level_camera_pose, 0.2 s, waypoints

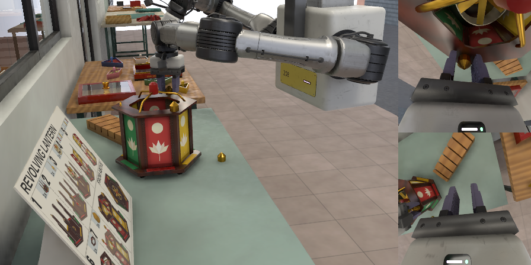R -145 227 1564, -52 85 3, 5 0 100, 27. L -106 341 1328, 0 100 0, -97 0 25, 33. Base. Camera 548, -1 35 94, 100 3 0
R464557641448585503505500600027 L474585582500600500403500525033 B500500500

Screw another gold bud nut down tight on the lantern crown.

L474585582500600500400500499020 B499500500
